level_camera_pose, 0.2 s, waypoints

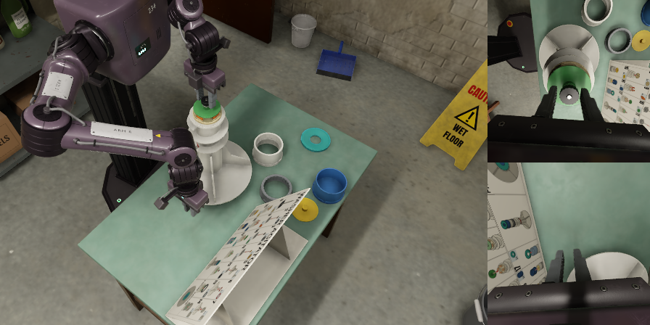R -130 1042 569, 0 100 0, -78 0 62, 15. L -87 833 808, -1 100 0, 75 0 -66, 37. Base. Camera 1915, 2 82 58, 100 -2 0
R468761392500600500422500562015 L478708452499600500575500434037 B500500500

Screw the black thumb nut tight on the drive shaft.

L478708452500600500596500474037
